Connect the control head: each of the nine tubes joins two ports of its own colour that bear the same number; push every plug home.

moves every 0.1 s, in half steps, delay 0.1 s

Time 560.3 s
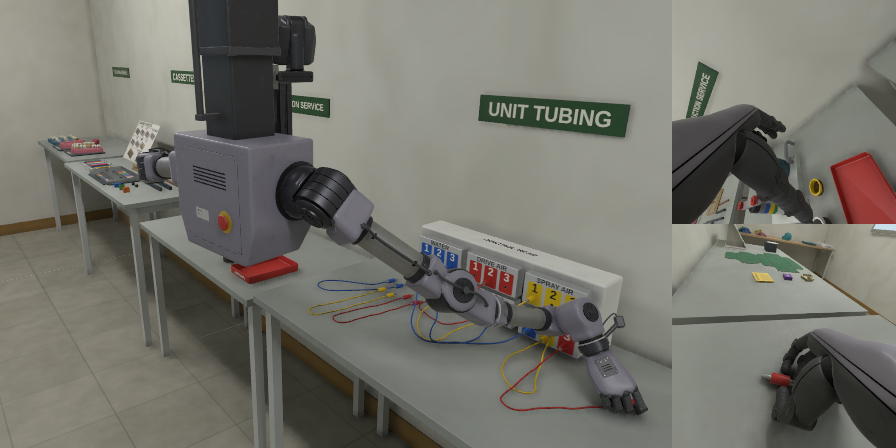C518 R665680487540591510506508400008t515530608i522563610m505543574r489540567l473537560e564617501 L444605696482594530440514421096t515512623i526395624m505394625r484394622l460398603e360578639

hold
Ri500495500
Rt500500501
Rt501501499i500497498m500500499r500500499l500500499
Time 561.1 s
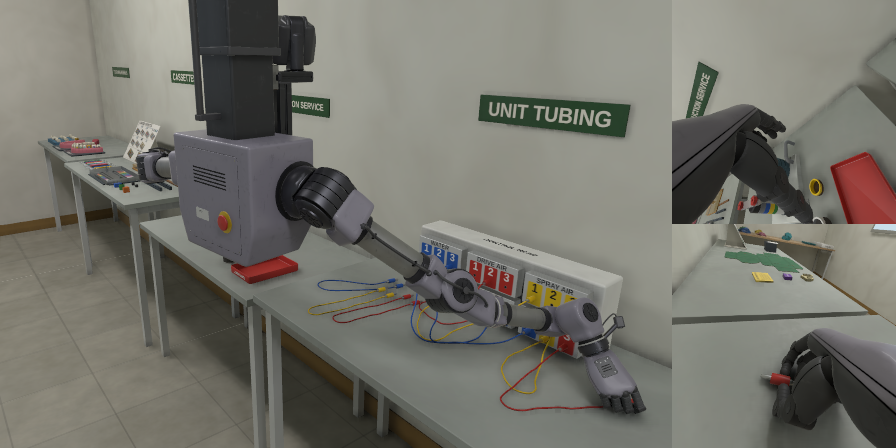C518 R664681487540591509506508400001t516534607i522557608m505543572r489540564l473537557e564617501 L444605697482594530440514421096t515512623i526395624m505394625r484394622l460398603e360578639

Rt501503500i500497499m500500497r500500497l500500498
Rm500500497r500500497l500500498
Rm500500497r500500497l500500498
R498498499i500496498m500500497l500501498
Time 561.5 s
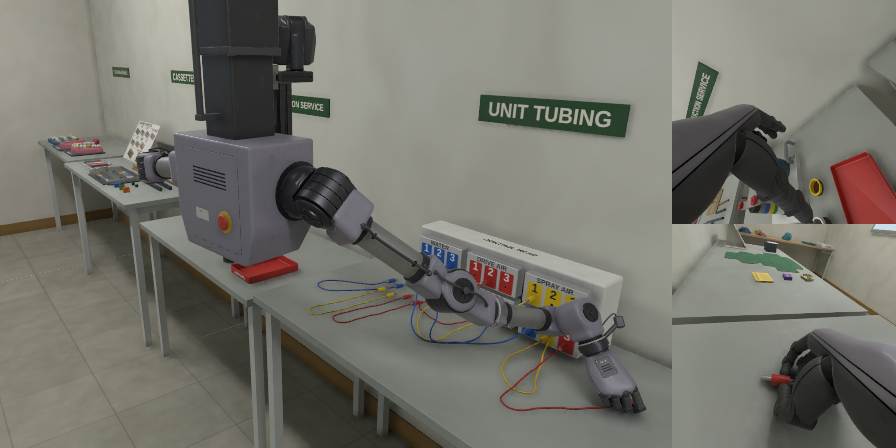C518 R664681487540591509506508400001t515534607i522557609m505543568r489540561l473537555e564617501 L444605696482594530440514421096t515512623i526395624m505394625r484394622l460398603e360578639

R487478498m500500497r500501497l500501498
R474454502500498500500
R459438525500494500500t501505498i499495498m500501498l500501498
R450434553500492500500t502506498i500494498m500501498r500501499
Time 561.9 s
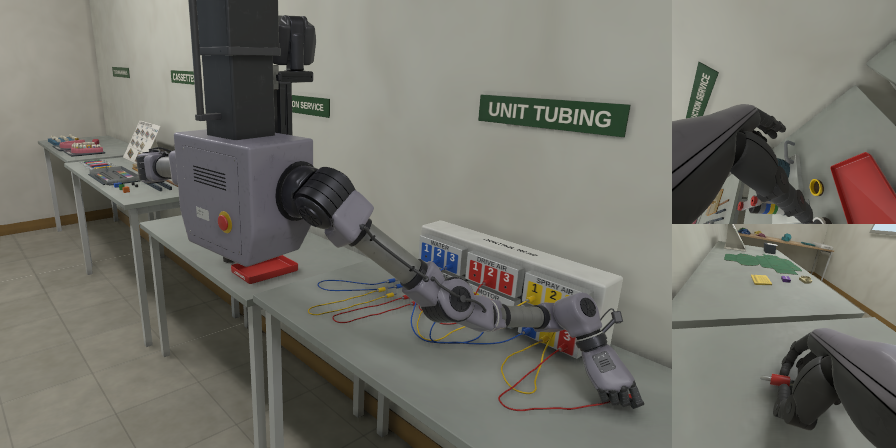C518 R662676487540591510506508400002t515533608i522557609m505543565r488541557l473538553e560622495 L444605697482594530440514421096t515512623i526395624m505394625r484394622l460398603e360578639

R447432572501490498500t502508497i500493497
R445432579501488498500t502509497i499492496m500501499r500501499l500501499
R446432577502488501500t502509496i499491495r500501499
R446432577502488501500t502510495i499490494
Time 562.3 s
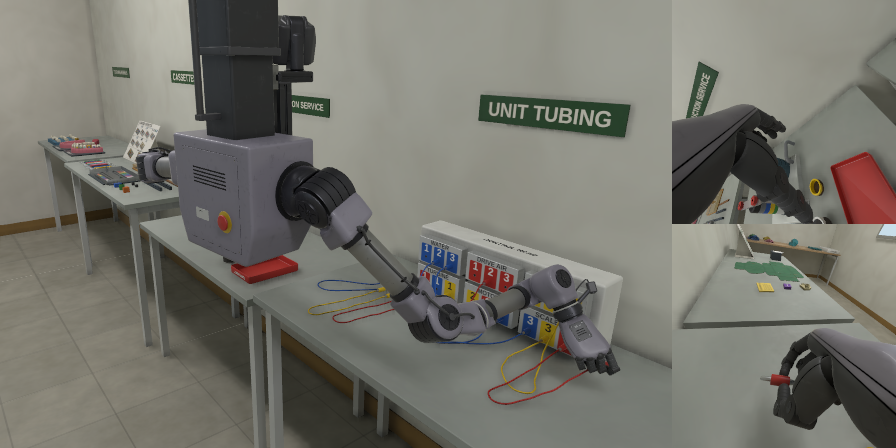C518 R651662500540591512513508401001t515534608i522557610m505545563r488542556l472539551e553628488 L444605697482594530440514421096t515512623i526395624m505394625r484394622l460398603e360578639

R448432578501488498500
R446432577501488498500
R444442580501488498500t503509496
R443454585501486498500
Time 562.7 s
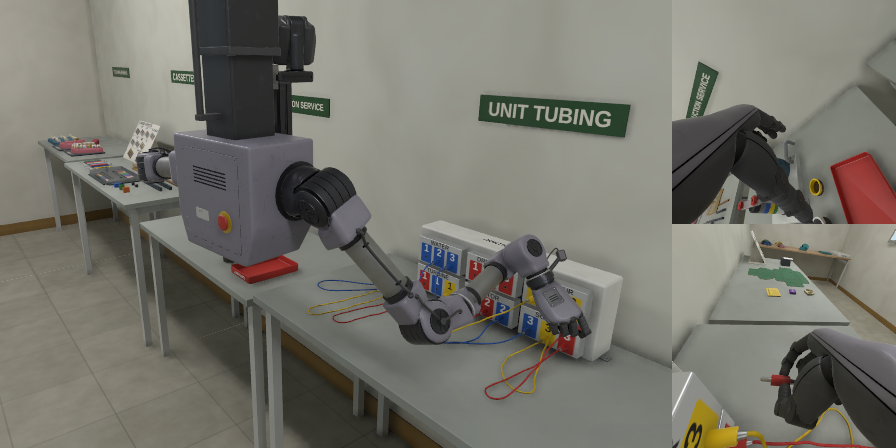C518 R640649516540590516521508403001t514535607i522557609m505545563r488543556l472540551e549632494 L444605696482594530440514421096t515512623i526395624m505394625r484394622l460398603e360578639

R438472589500486500500
R437488590502486501500
R435498594503486499500
R437502590501486498500
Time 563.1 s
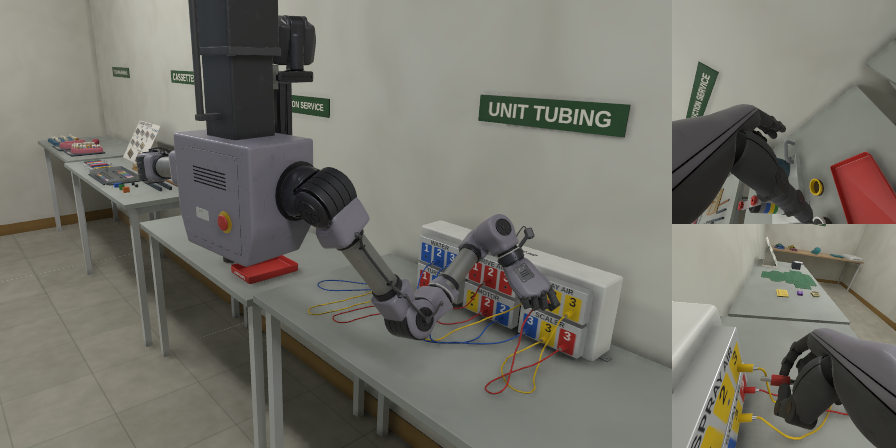C518 R628642534539590521531508405001t515535607i522557609m505545563r488543556l472540551e542636508 L444605696482594530440514421096t515512623i526395624m505394625r484394622l460398603e360578639

R439508587501486498500t502506497i499493496
R440518585501488498500t502503499i500496498
R446526584501488498500
R458532578501488498500t502504499
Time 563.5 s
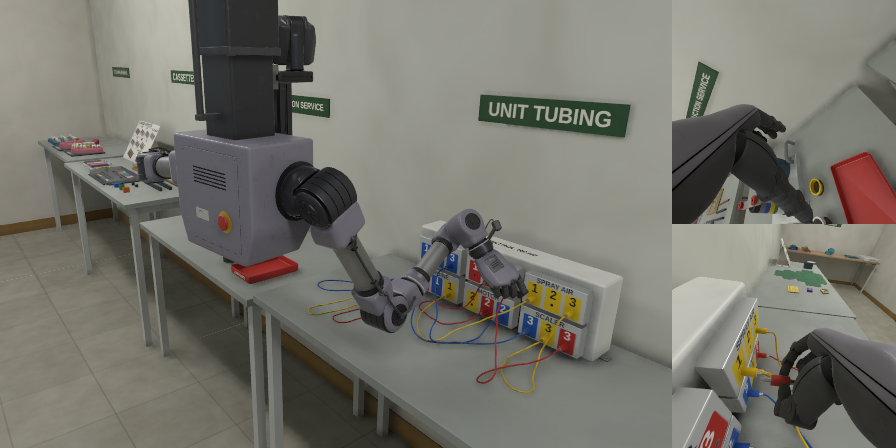C518 R615643552538589525539509409002t515534608i522557609m505545563r488543556l472540551e528640523 L444605696482594530440514421096t515512623i526395624m505394625r484394622l460398603e360578639

R486530560
R514524541
R522514522t502505498i500495497
hold
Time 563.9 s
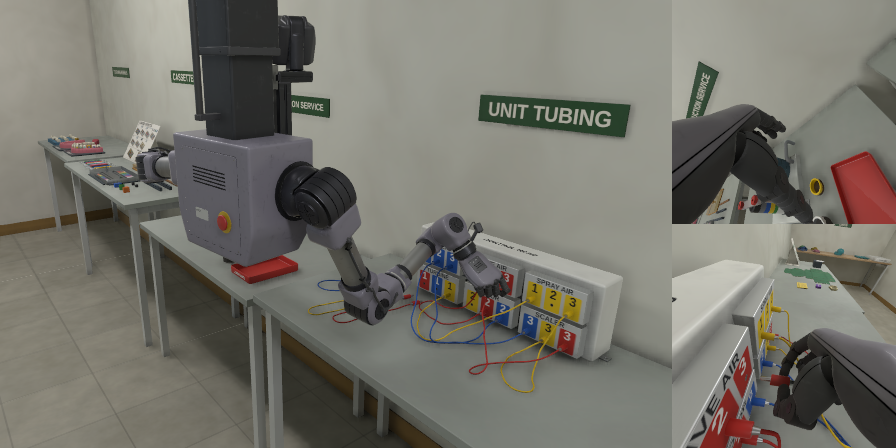C518 R611650565537589527544509411002t515534608i522557610m505545563r488543556l472540551e522639532 L444605697482594530440514421096t515512623i526395624m505394625r484394622l460398603e360578639

Ri500496498
hold
hold
hold
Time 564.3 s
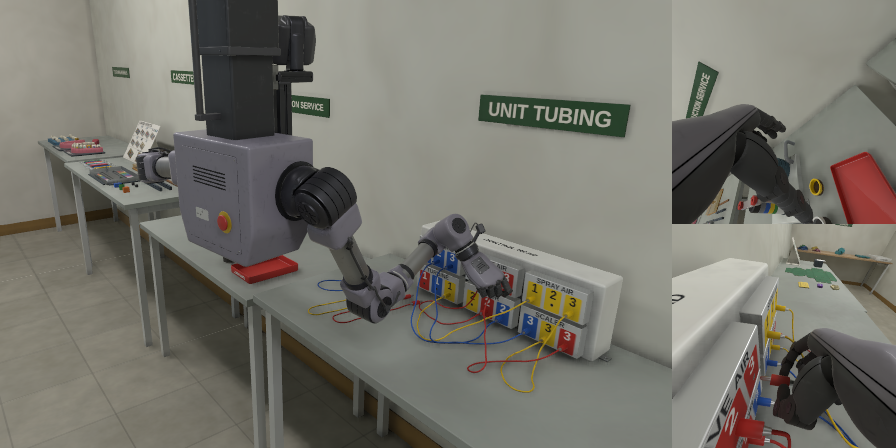C518 R612650566537589527544509411002t515534608i522557610m505545563r488543556l472540551e522638532 L444605696482594530440514421096t515512623i526395624m505394625r484394622l460398603e360578639

R502500504500502500500
R506502506500504500500
R511500509
R511500509
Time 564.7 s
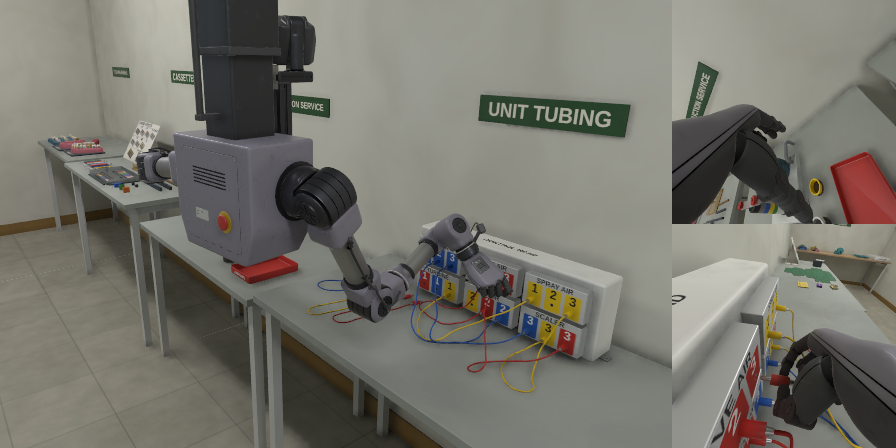C518 R613650566537589527543509410002t515534608i522557610m505545563r488543556l472540551e523638533 L444605696482594530440514421096t515512623i526395624m505394625r484394622l460398603e360578639

R507500507
hold
R502500501
hold
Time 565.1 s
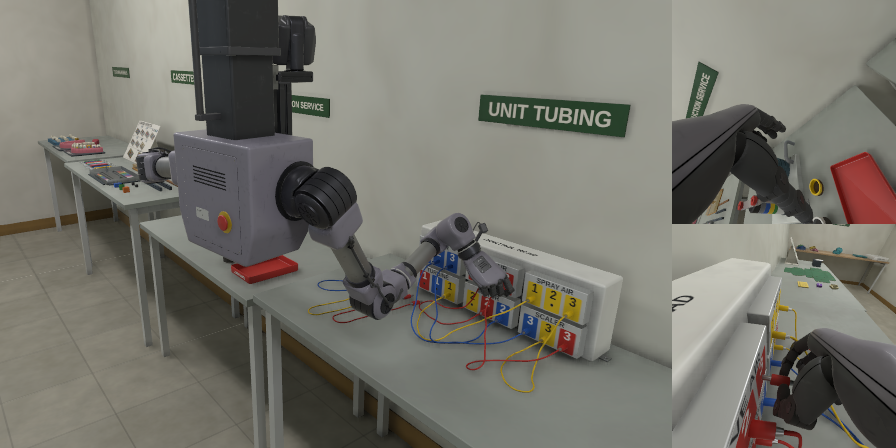C518 R614650568538589526543509410002t515534608i522557610m505545563r488543556l472540551e524637534 L444605696482594530440514421096t515512623i526395624m505394625r484394622l460398603e360578639

hold
hold
R504496505502504497500t502508496i499492495m500499501r500500501l500500501
R509494508507510493500t503514494i499487492
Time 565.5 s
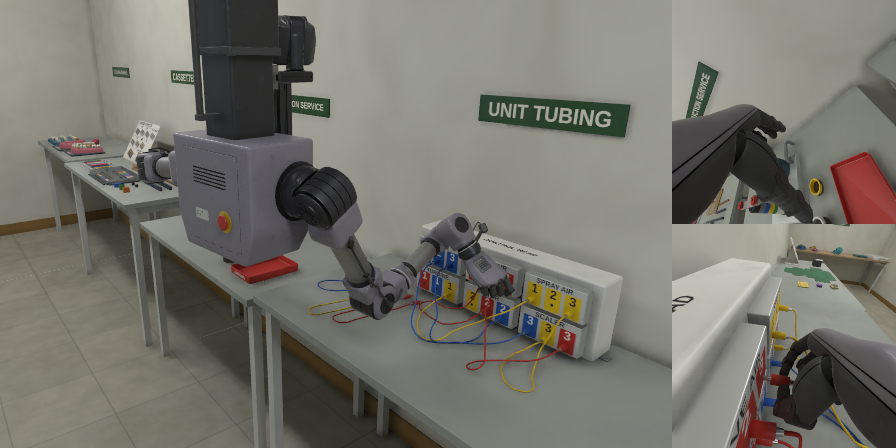C518 R615650568538588527542509410002t515534608i522557609m505545563r488543556l472540551e524637534 L444605696482594530440514421096t515512623i526395624m505394625r484394622l460398603e360578639

R510492517509514489500t504517492i499484490m500500501
R512488522511518488500t505519490i499482488
R514486526511518488500t506521488i498479485m500501499l500500499
R518486531512516489500t506524486i498476482r500500499
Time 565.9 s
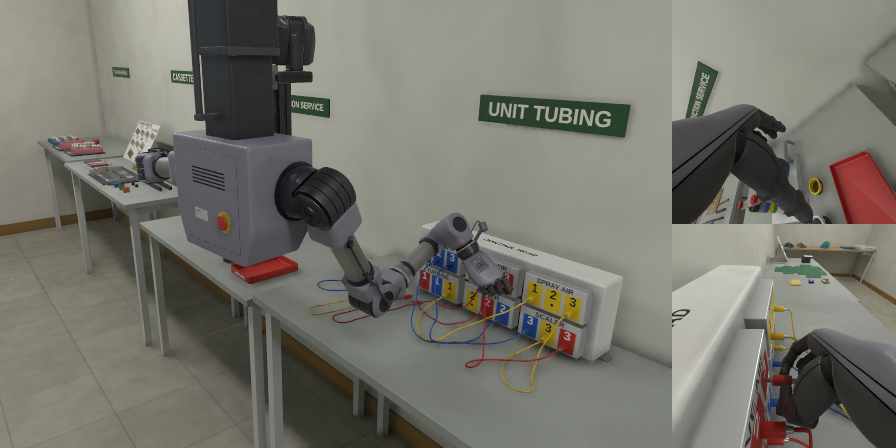C518 R615649569547584527533512406000t513536607i522557609m505545564r488543556l472540552e524636536 L444606696482594530440514421096t515512623i526395624m505394625r484394622l460398603e360578639

R518486531512512489500t508527483i498473478
R518486534512506489500t510528480i498470474
R522486536508502491500t511527480i498469473
R524484533
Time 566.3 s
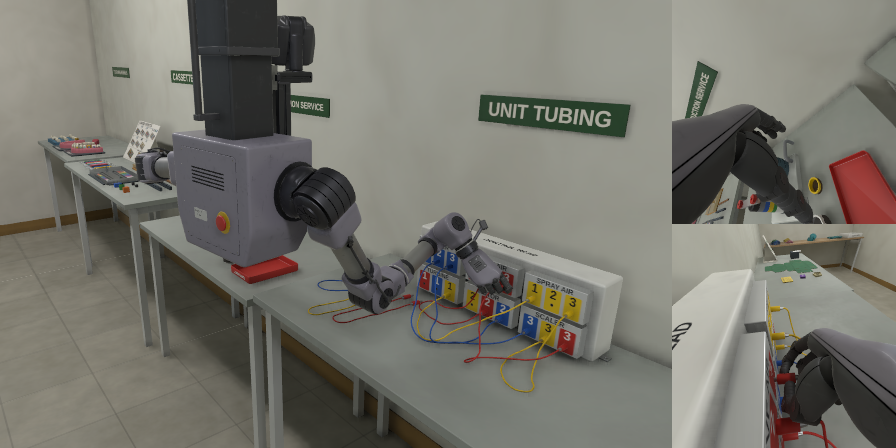C518 R617649572554580528526516405000t509542606i522561611m505545563r488543556l472540551e524634538 L444606695482594530440514421096t515512623i526395624m505394625r484394622l460398603e360578639

R525484531t512523482
hold
hold
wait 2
R525488527
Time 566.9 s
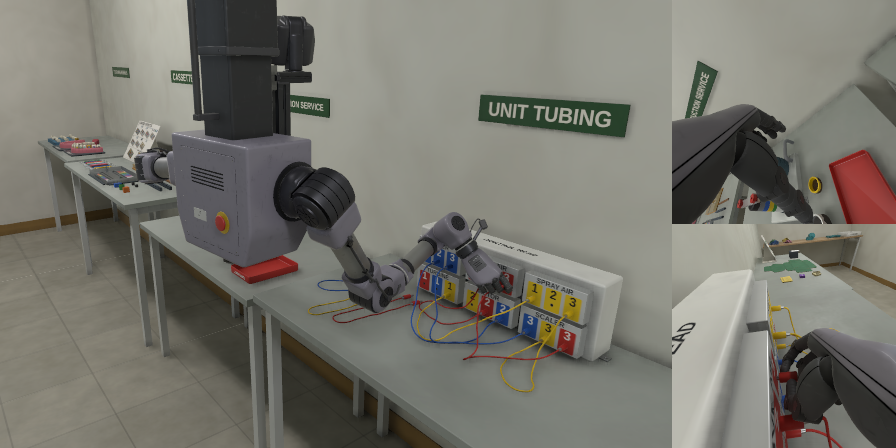C518 R617649573554579528525516405000t508545605i522563611m505546563r488543556l472540551e525634539 L443606695482594530440513421096t515512623i526395624m505394625r484394622l460398603e360578639

R528488526
hold
R520488523
hold
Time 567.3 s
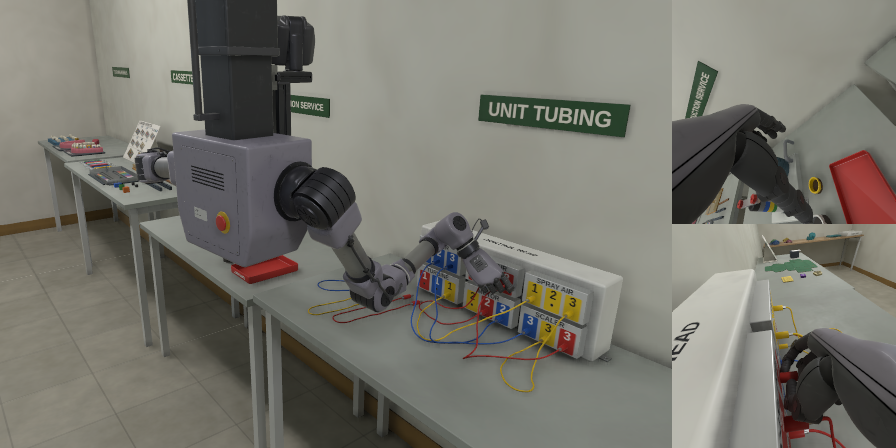C518 R618649573554579528526516405000t507545605i522563610m505546563r488543556l472540551e525634539 L443606696482594530440514421096t515512623i526395624m505394625r484394622l460398603e360578639

hold
R511494512t512519486i498468477m500499501r500500501l500500501
R503500499t508507494i498478487m500500502r500498504l500499504
R497500493t505492501i500495497m500496507r500498507
R491498492t505492502i499496499m500498510l501497506
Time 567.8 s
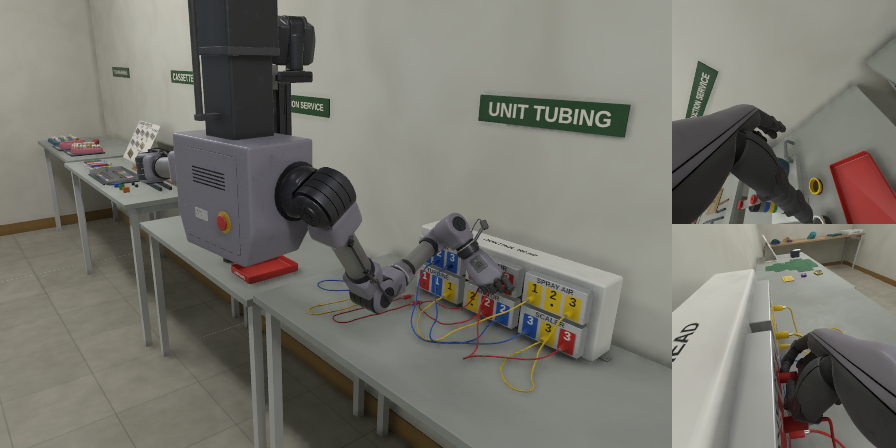C518 R618649573555578529526517405000t508544606i522561611m505545563r488543557l472540552e524635538 L444605696482594530440514421096t515512623i526395624m505394625r484394622l460398603e360578639

R478486486t505490502i500501499r500499507l500499506
R465476477t507489502i500504499m500501505r500499506
R455470470496498507500t504493501r500499503
R454472469491494511500t502498501
